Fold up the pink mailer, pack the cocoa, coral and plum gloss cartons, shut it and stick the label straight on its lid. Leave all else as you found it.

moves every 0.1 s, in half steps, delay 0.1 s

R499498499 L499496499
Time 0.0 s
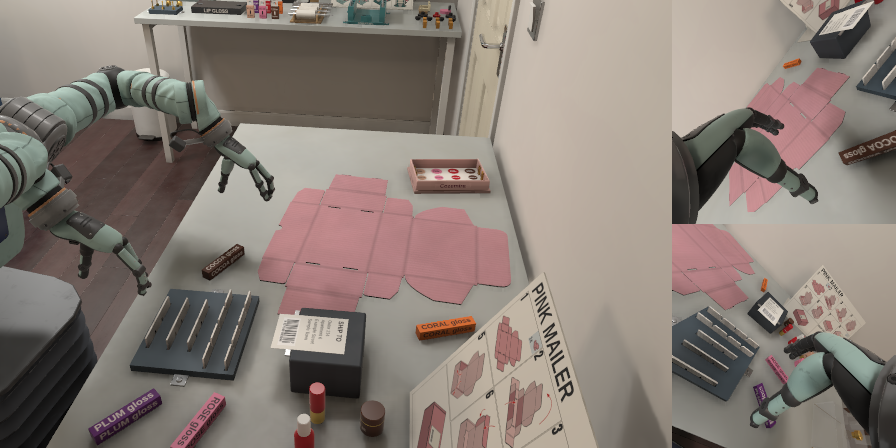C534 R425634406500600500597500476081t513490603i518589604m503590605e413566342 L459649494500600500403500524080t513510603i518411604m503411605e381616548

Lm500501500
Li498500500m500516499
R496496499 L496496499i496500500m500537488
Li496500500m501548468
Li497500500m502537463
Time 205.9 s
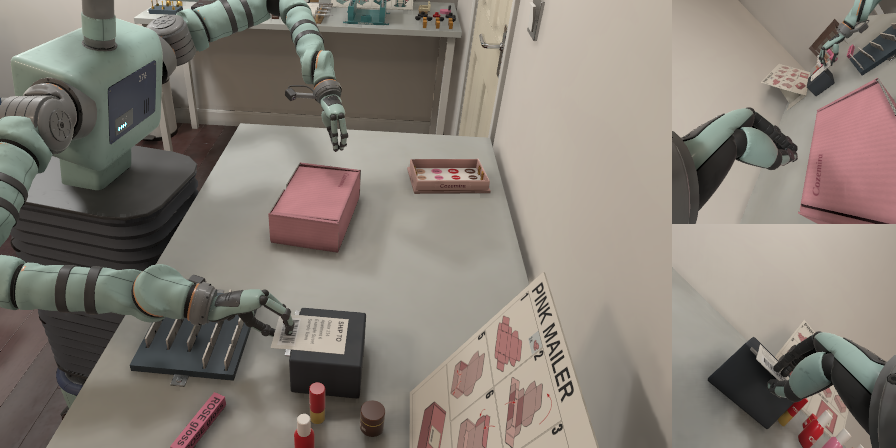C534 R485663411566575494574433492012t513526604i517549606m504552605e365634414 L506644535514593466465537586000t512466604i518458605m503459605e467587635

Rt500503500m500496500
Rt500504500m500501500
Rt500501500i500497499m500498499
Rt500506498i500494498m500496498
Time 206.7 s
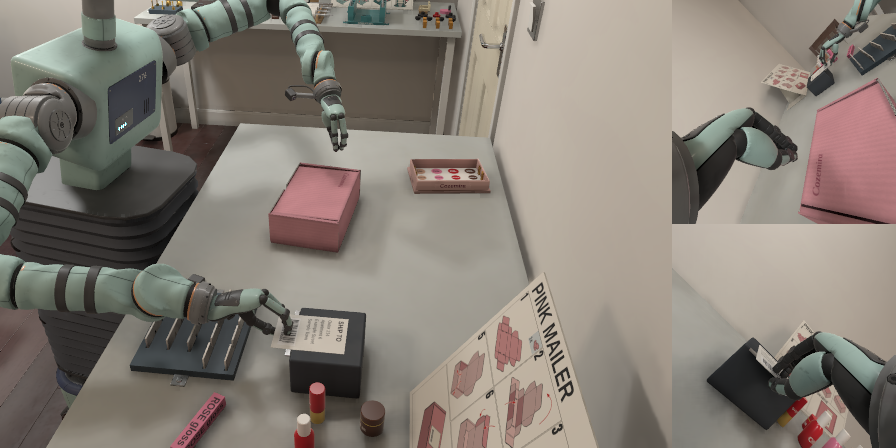C534 R484662411566574494574433492008t513528604i518547605m504550605e365634414 L506644535514593466465537586000t512466604i518458605m503459605e467587635

R491482503i499495498
R489474503t500505499i499493497m500498500
R483462503t501504499i499492497m500497500
R479452504t501506498
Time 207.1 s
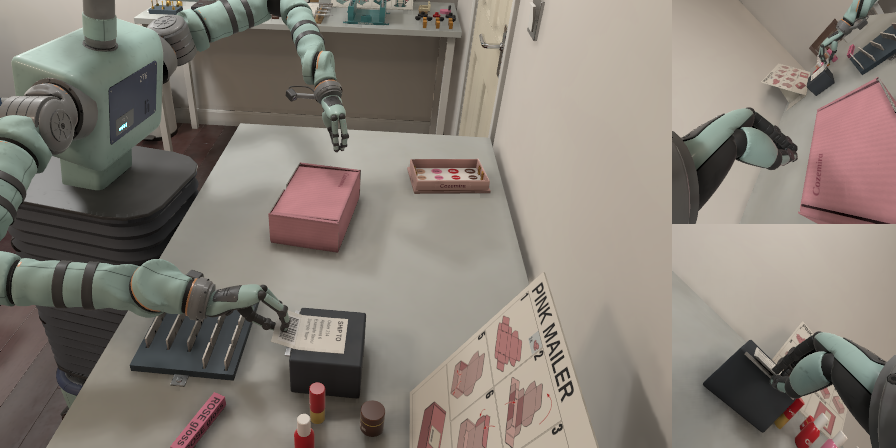C534 R484660411566575494574433492000t513532603i517544605m504546604e364631413 L506644535514593466465537586000t512466604i518458605m503459605e467587635

R479442504t501507498i500495498m500497499
R479434504t501508497i500494498m500497499e483440491
R474424517500500497500t501509497e480432494
R471416536500502497500i499493497m500497499e477428497
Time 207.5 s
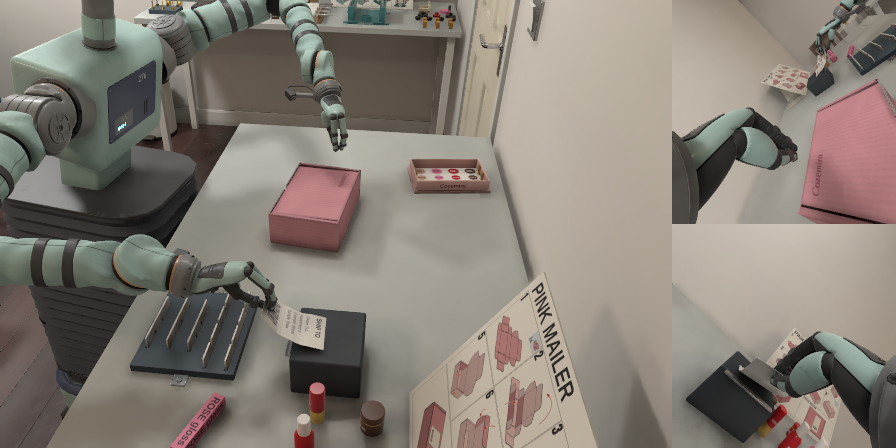C534 R479648411566575494574433492000t513533603i517542604m504545604e360620411 L506644535514593466465537586000t512466604i518458605m503459605e466586635

R486436569t501509497e501462499
R506466598499502499500e528510498
R516482610499504496500i500493497e547540496
R518490613499504496500m500497499
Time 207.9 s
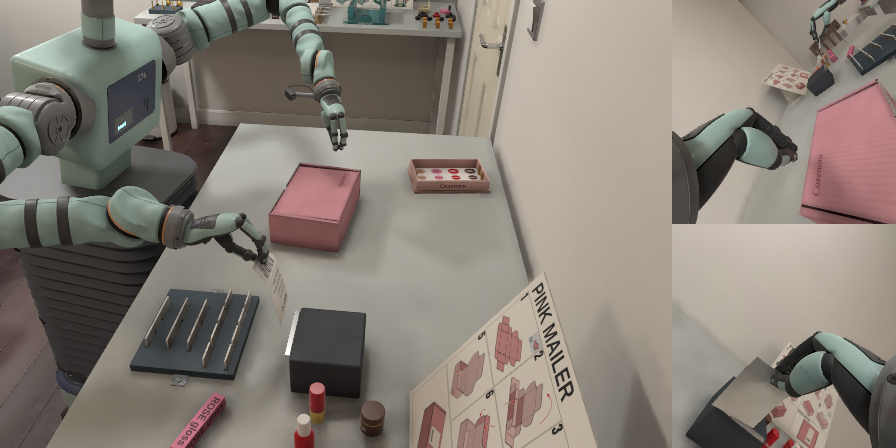C534 R477635425567574492573432491000t513534603i517542604m503544605e359612411 L506643535514593466465537586000t512466604i518458605m503459605e466586634

R518488613500502497500m500497498
R517488612500502497500
R517488612499504496500
R518488613e610580547
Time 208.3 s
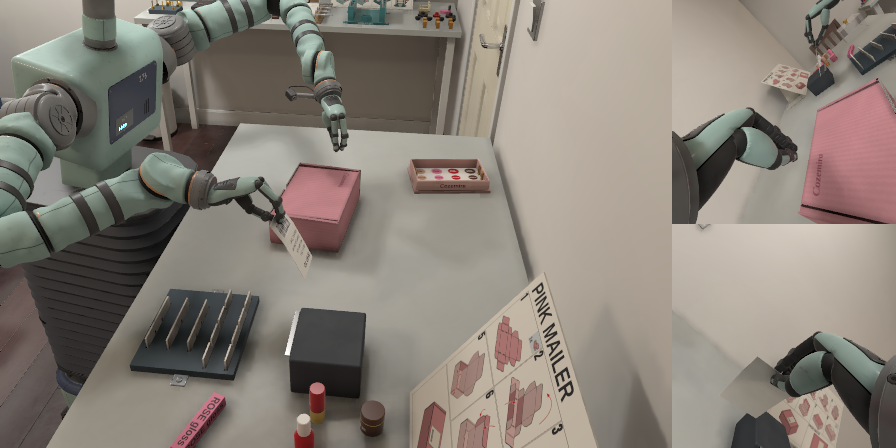C534 R481633450569572490571430489000t513534603i517542604m503544604e375627412 L506644535514593466465537586000t512466604i518458605m503459605e467586634

R518490613500502497500e612570561
R517490612500504497500e612566575
R517488612499504496500e606560589
R517488612499504496500e598550600
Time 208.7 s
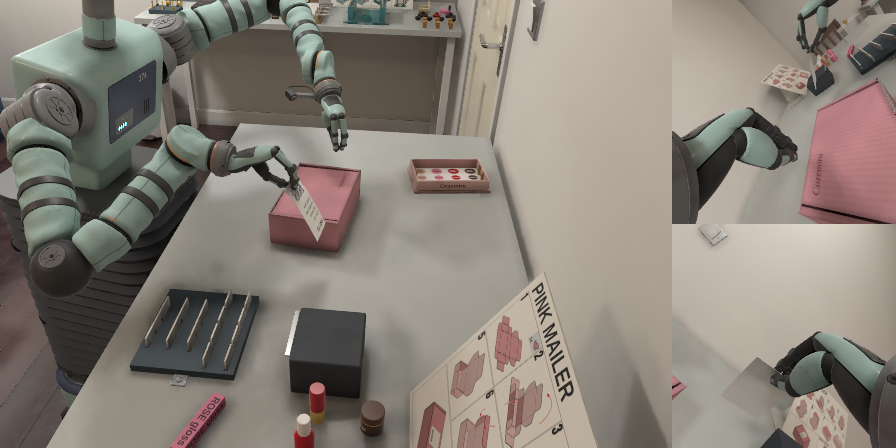C534 R486631475570570488569429488000t513534603i517542604m503544604e400644425 L506644535514593466465537586000t512466604i518458605m503459605e467586635

R517490612500504497500e586538606
R519490611500504497500e577526610
R519488611500504497500e567516608
R516488608501502496500e555506605
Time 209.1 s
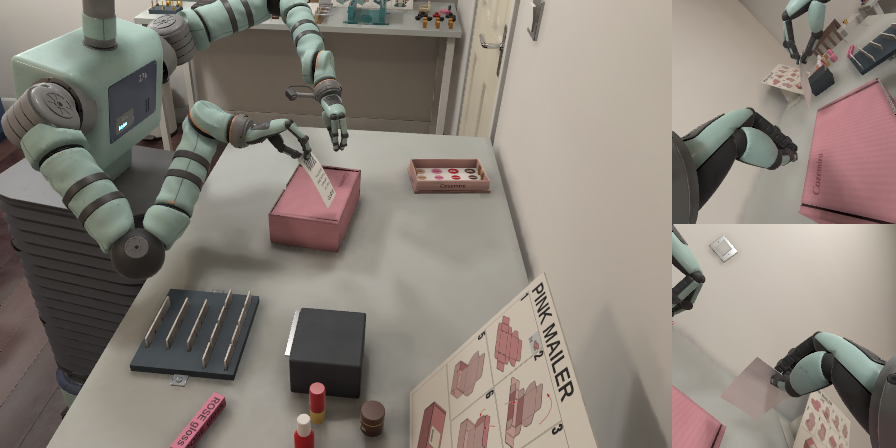C534 R490630497571568485567427486000t513534603i517542604m503544604e420653449 L506644535514593466465537586000t512466604i518458605m503459605e466586635

R509492572500502497500e532500567
R501496527
hold
hold
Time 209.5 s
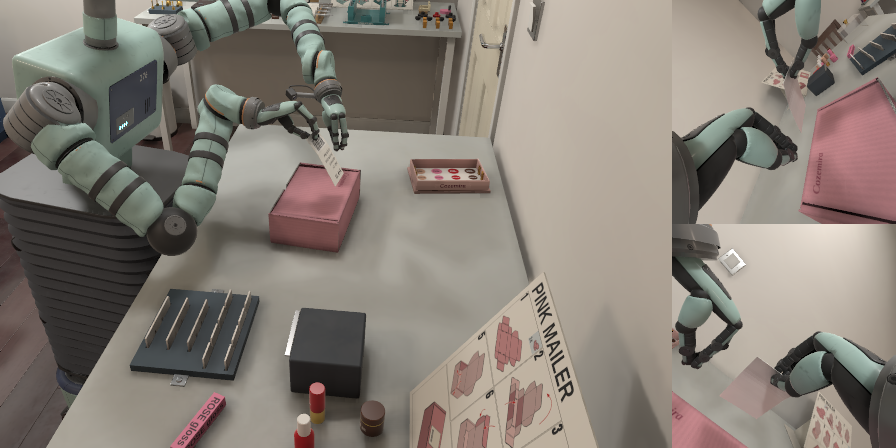C534 R493628516572567483565426485000t513534603i517542604m503544604e428654465 L506644536514593466465537586000t512466604i518458605m503459605e466586635

hold
hold
R499496499
R499498496
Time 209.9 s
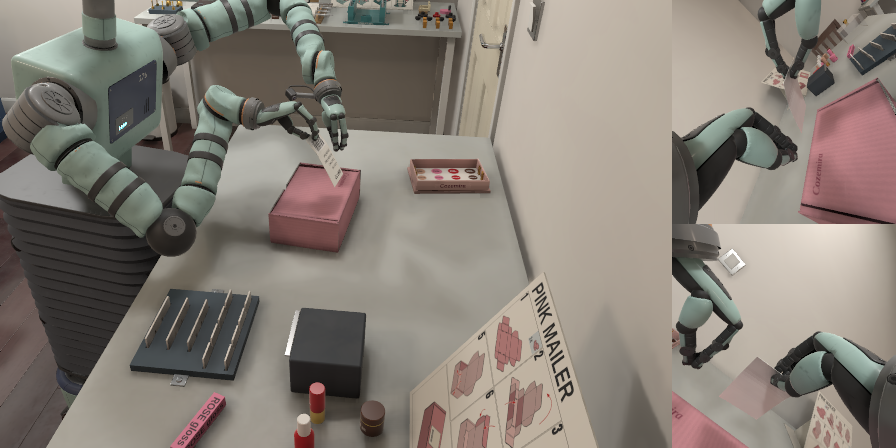C534 R493628516572567483565426485000t513534603i517542604m503544604e428654465 L506644536514593466465537586000t512466604i518458605m503459605e466586635

R499498496
hold
hold
hold
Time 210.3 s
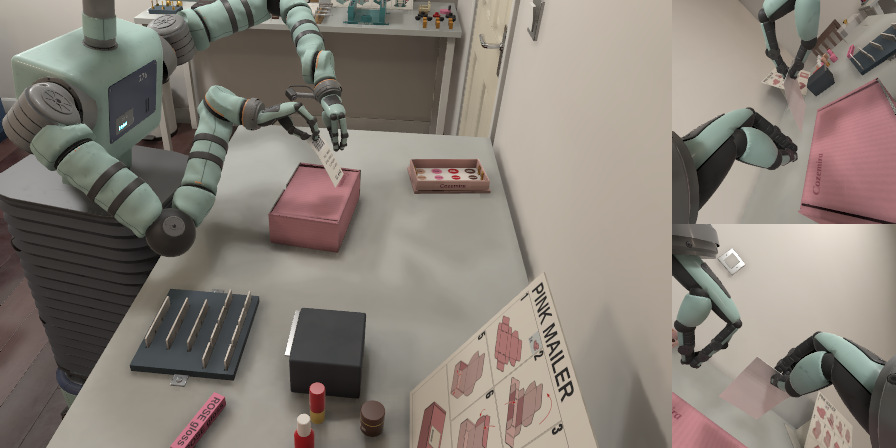C534 R494628515572567483565426485000t513534603i517542604m503544604e428654465 L506644536514593466465537586000t512466604i518458605m503459605e466586635

Re513472476
Re529436455
Re533416451
Re533408457
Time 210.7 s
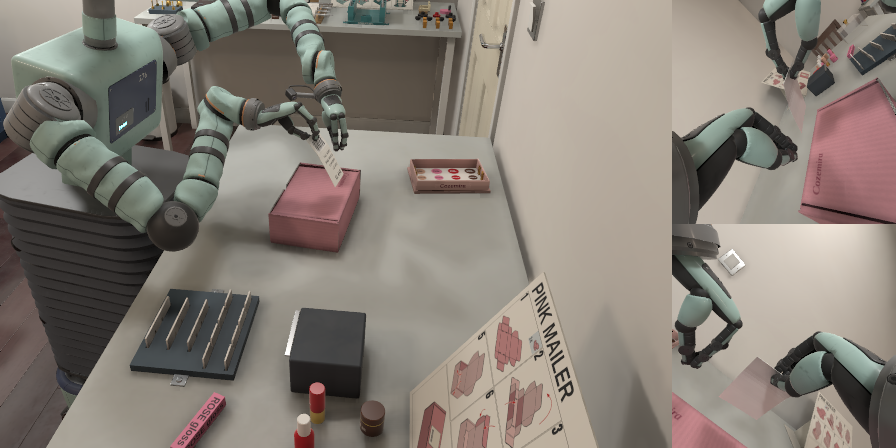C534 R494628516573567483565426485000t513534603i517542604m503544604e431647460 L506644536514593466465537586000t512466604i518458605m503459605e466586635

Re530402465
Re524404473
Re514438486
hold
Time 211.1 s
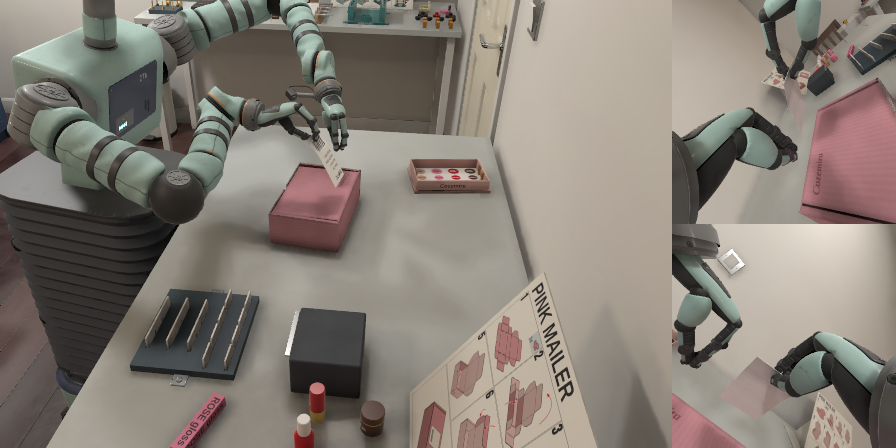C534 R494628515573566483565425485000t513534603i517542604m503544604e437627453 L506644536514593466465537586000t512466604i518458605m503459605e466586635

hold
hold
hold
R494520500513500496500t500509497m501496498
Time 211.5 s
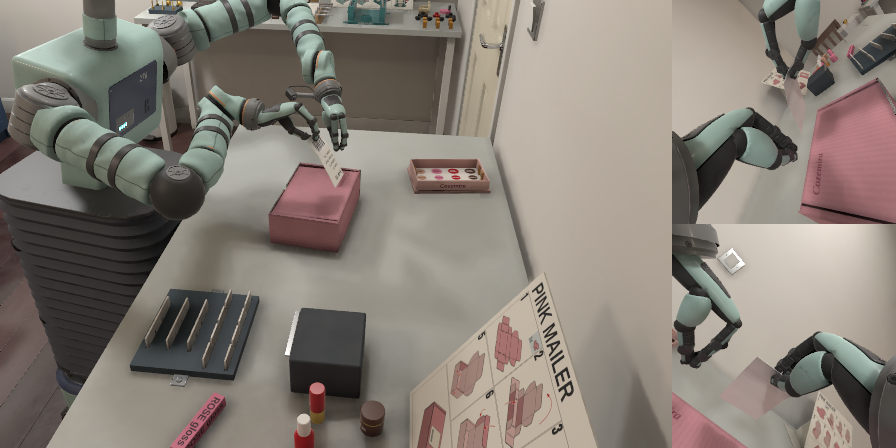C534 R494628515572567483565426485000t513534603i517542604m503544604e438625452 L506644536514593466465537586000t512466604i518458605m503459605e466586635

R493542499523498495500
R494544497516498496500e487520490
R496536499e494510497
R497530500e497510500
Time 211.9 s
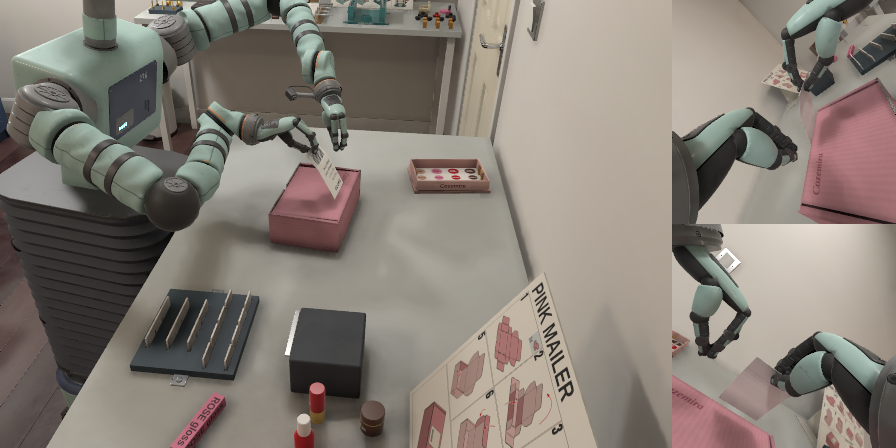C534 R493637515574566491563426477000t513534603i517542604m504543604e435629451 L506644535514593466465537586000t512466604i518458605m503459605e466586635

R496526501e496510501
R486528503e493518501
R473528504e490526504
R469530505e490528504
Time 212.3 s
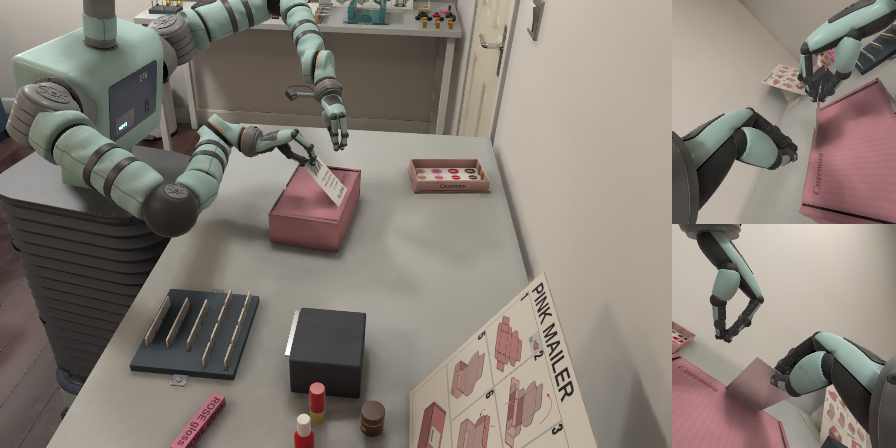C534 R491644516574566491563426477000t513534603i517542604m504543604e434633451 L506644536514593466465537586000t512466604i518458605m503459605e466586635

R474530505e491524506 L494498494
R479530504e490522504 L495508474
R480528503e491520503 L493520453
R484530501e493516504 L492526443
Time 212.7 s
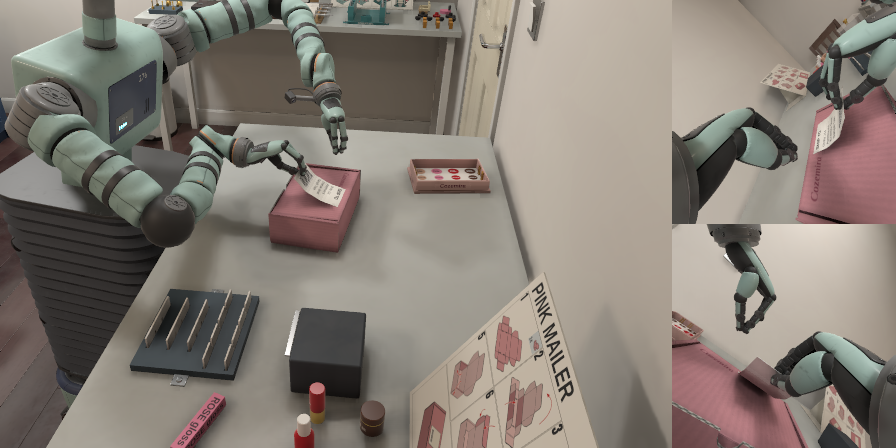C534 R486651517574566491563426477000t513534603i517542604m504543604e432639452 L506645532514593466465537586000t512466604i518458605m503459605e468588633

R490528501e494512503 L492526443
R490524501e494510503 L492526446
R492520500e496508501 L491530450
R496510501e500502500 L489538460
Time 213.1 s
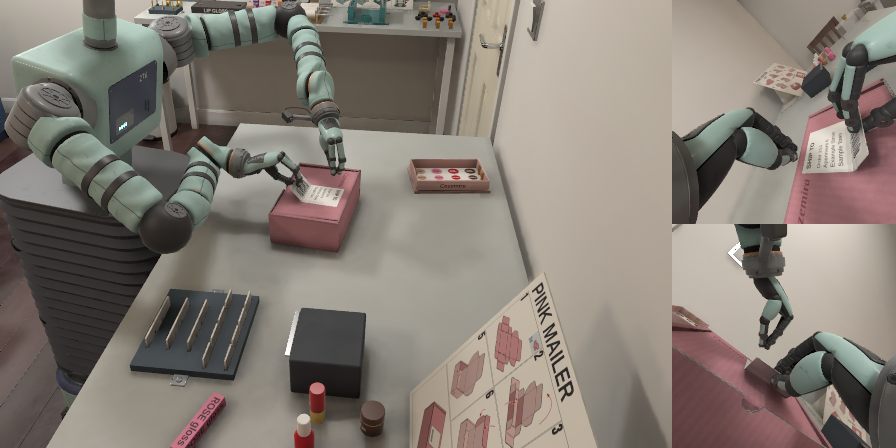C534 R484657518574566491563426477000t513534603i517542604m504543604e430643453 L505652520514593466465537586000t512466604i518458605m503459605e473598625

Re501498501 L490542470
L493534482
L497524494
L496518501
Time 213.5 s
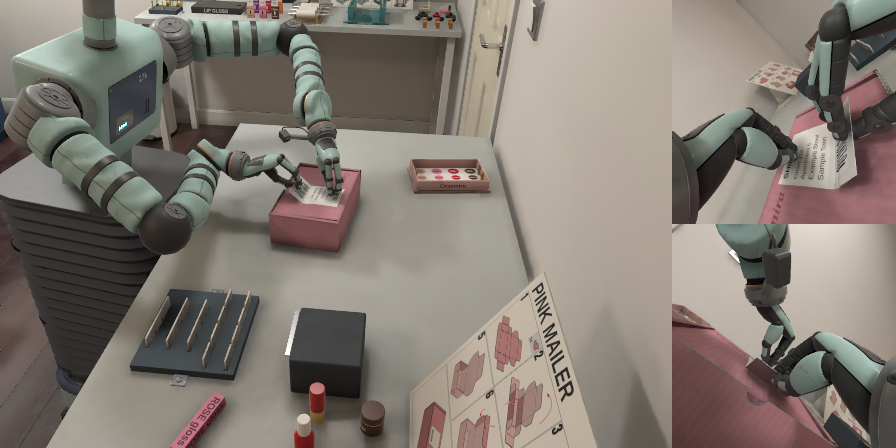C534 R484658518574566491563426477000t512534603i517542604m504543604e430643453 L503660514514593466465537586000t512465604i518458605m503459605e475608619

R499498499t501507498i500495498m500497499 L497522500t502487495i498511496m500504498
Rt501502499i500498499m500499499 L500520497t504478488i497519490m501509495
Rt501500500i500501500m500501500 Lt505474484i497523487m501512493
Rt500499500i500502500m500502500 L501518499m501511494
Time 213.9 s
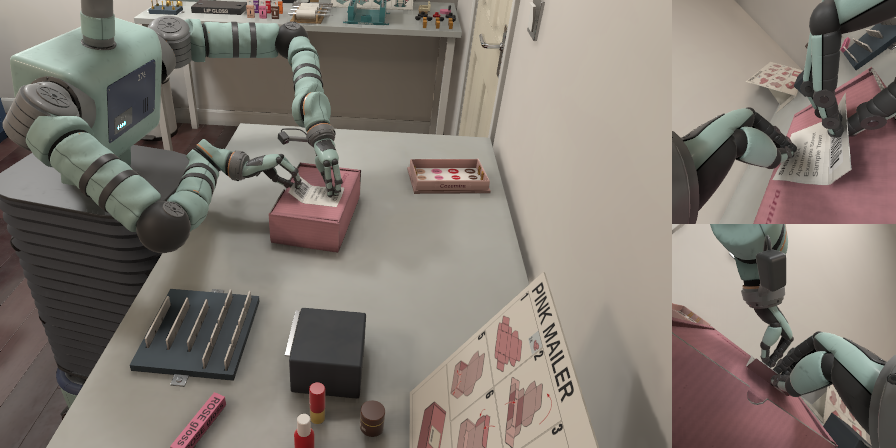C534 R484658518574566491563426477000t512533604i518542604m504543604e430643453 L503661514515593465465538586000t511460602i518459605m504459604e475610619

Rt500498500i500502500m500502500 Lt506476485i497519489
Rt500497500i500503500m500503500
Rt500494500i500506500m500506500
Rt500493501i500507501m500506501
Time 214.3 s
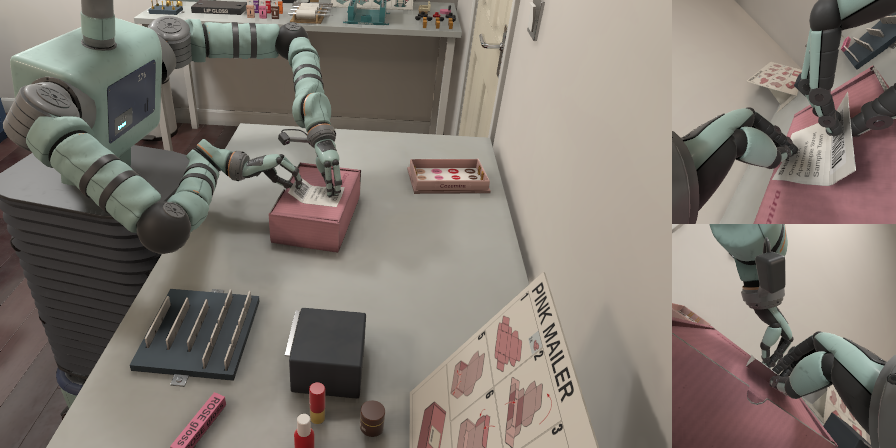C534 R484659518574566491563426477002t513531604i518545604m504546604e430643453 L503661514515593465465538586000t512459602i518461604m504459603e475610619

Rt500493501i500506501
Rt500494501i500504501m500503501
hold
hold
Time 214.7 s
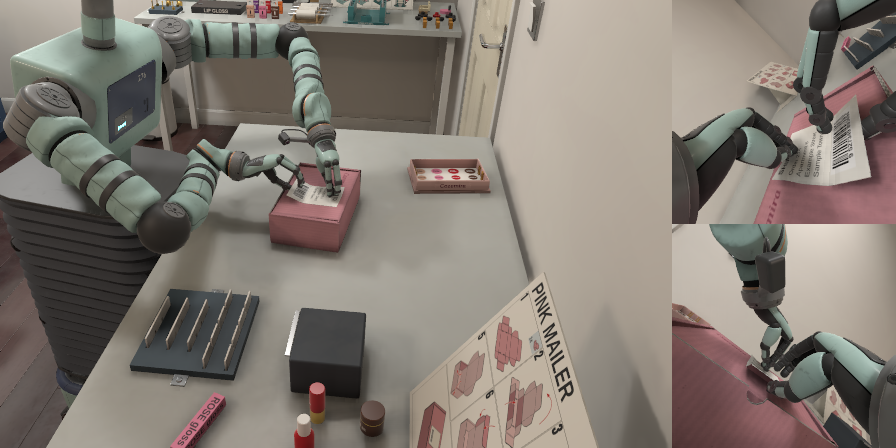C534 R484659518574566491563426477016t512523605i518551605m504552605e430643453 L503661514515593465465538586000t512459602i518461604m504459603e475610619

Ri500501500
Rt501499500
Rt501500500
Rt501497499i500503500m499503500
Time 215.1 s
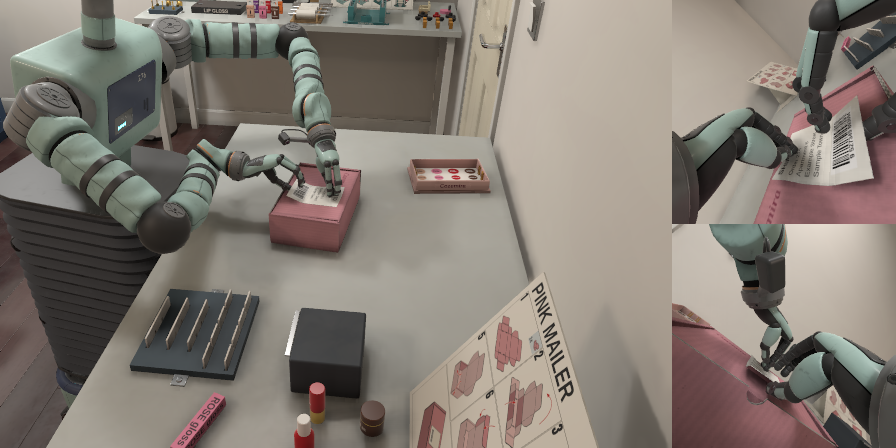C534 R484658518574566491563426477018t512522605i518552605m504552605e430643453 L503661514515593465465538586000t512459602i518461604m504459603e475610619

R496494501t500499500
R490492501i500504500m500504500
R483492503i500504500m500504500
R474492505t500499500
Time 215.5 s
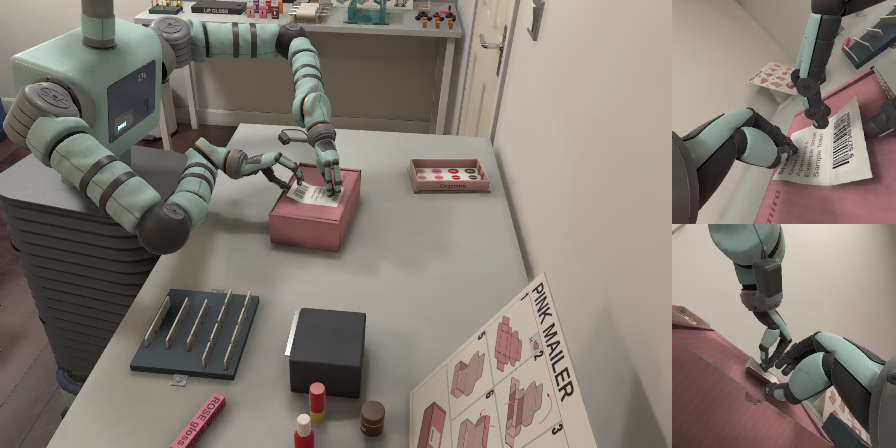C534 R482658518574566491563426477023t513521605i518556605m503556605e430644453 L503661514515593465465538586000t512459602i518461604m504459603e475610619

R465490507t500498500i500503500m500503500
R459486507 L497514500
R460478508t500498500i500502500m500502500 L497504500
R463466502 L494492500
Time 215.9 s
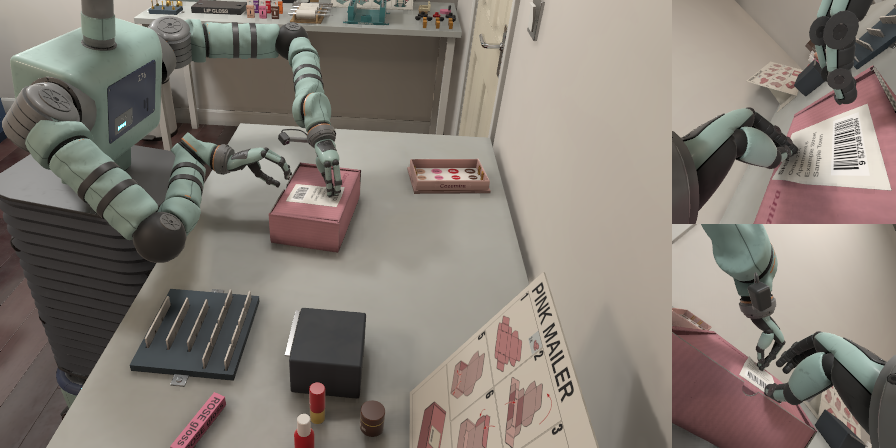C534 R475656520574566491563426477027t513519605i518559605m503559605e426650454 L503661514515593465465538586000t512459602i518461604m504459603e475610619

R471450473e476518484 L480484503
R480440439e474492450 L463484508
R491452416e476454418 L453496509
R505474408501502499500e466438402 L457508508
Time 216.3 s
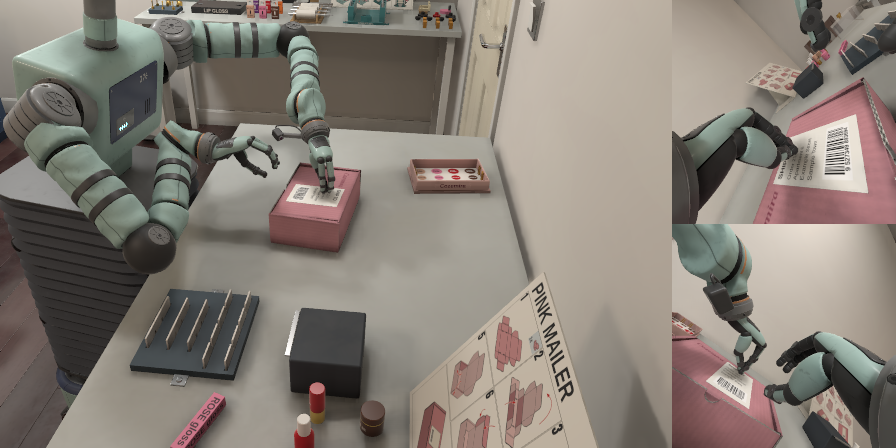C534 R469645511574567492564426477029t513518605i518560606m503560605e422653450 L498659515514593466465537586000t512459602i518462604m504459604e475610621

R512490418503502500500e424502428 L474514505
R515494429500500500500e383582475 L490516501t505479488i497516491m500509495
R514494428e388574486 L497514500t503486492i499511495m499506497
R515496415497502497500e417502452 Lt501494496i500505498m499503499
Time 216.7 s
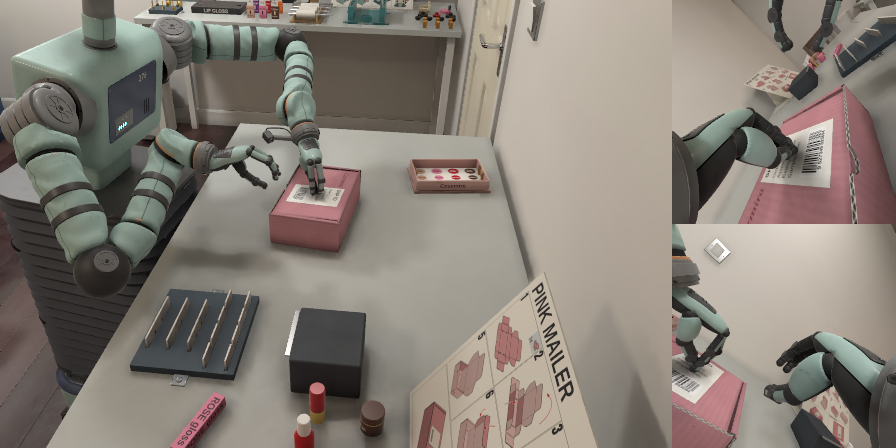C534 R472642494574567492564427477029t513518605i518560606m503560605e406654436 L494661516514593465465537586000t511459602i518462604m503459604e474614623

R518498413e441450431 L501510501t501502500i501500500m501500501
R515500444 L501500501t501504501i503499501m501500502
R506500483 L499488501t501498499i500502499m501501501
R500496500 L483484505t503486493i498511495m501505498
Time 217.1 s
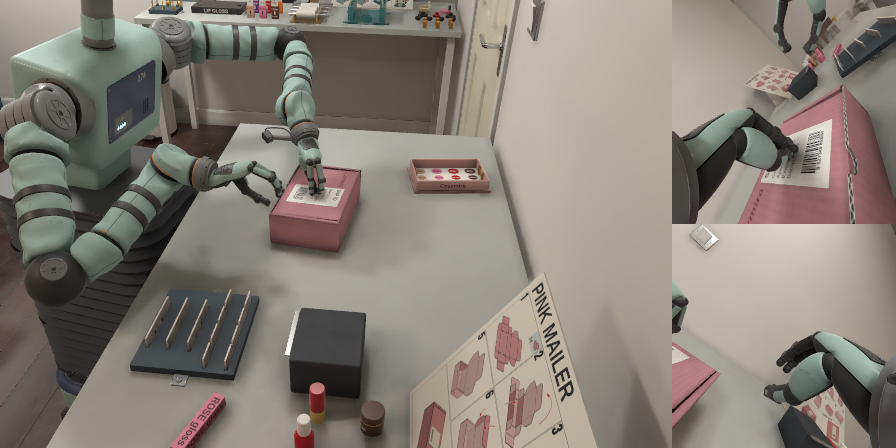C534 R475642479574566491563426477029t513518605i518560606m503560605e392650426 L494661516514593466465537586000t511462602i519460605m503459605e474614623

L465484509t505475485i497518490m501510494
L455496511t505475486i498518490
L457508511t507475486i501517490
L474516505
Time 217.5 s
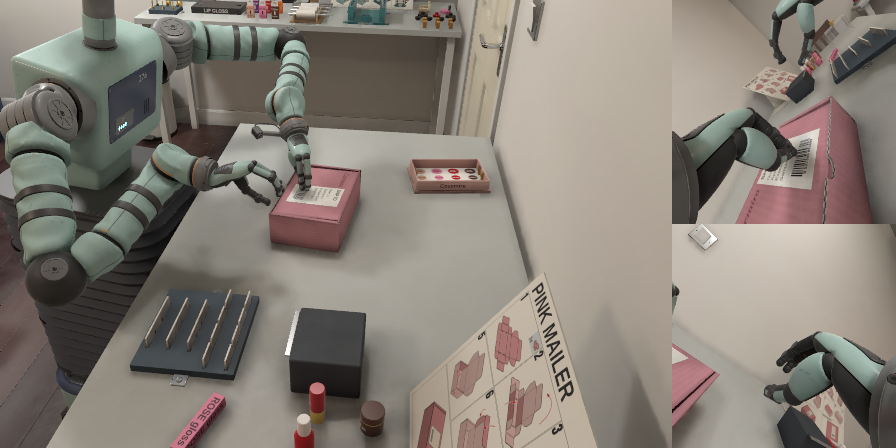C534 R475642479574566491563426477029t513518605i518560606m503560605e392650426 L486660518514593466465537586000t510460601i516464603m506457606e473615626

L491520503i499516490m498512493
L499512501
L501510501t505483491i500511494m498510495
L504496501t504491495i501504498m501507497
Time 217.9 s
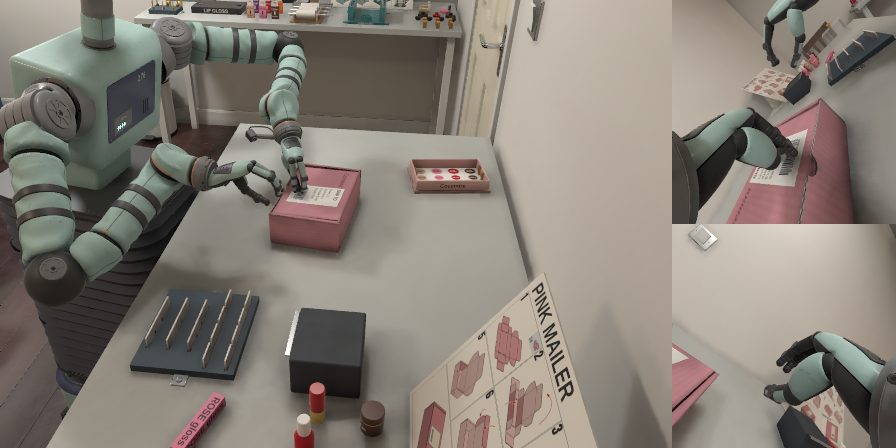C534 R475642479574566491563426477029t513518605i518560606m503560605e392650426 L484662518514593465466538586000t509458601i517466602m501457605e472618627

L504476504t503495498i502501500m502505499
L501442513t502502499i502496502m501500499
L497416525t500515503i500486504m501488501
L497420548t499523503i500476504m501483501e481422544
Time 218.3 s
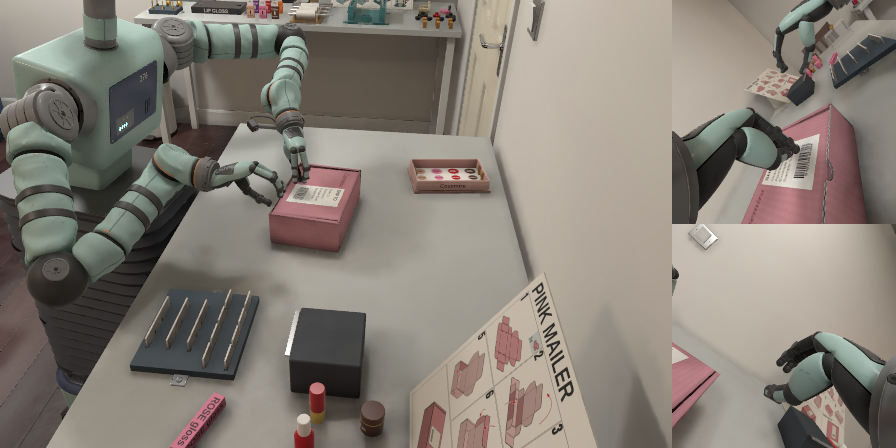C534 R476642479574566491563426477029t513518605i518560606m503560605e392650426 L485654520514593466465537586000t511459601i520462604m502457605e472613628

L499436571t500522503i501478503m501484501e465428562
L502452585i500488500m501490500e451440573
L502464591i499491498e441448574
L502466591t501502500e434448570
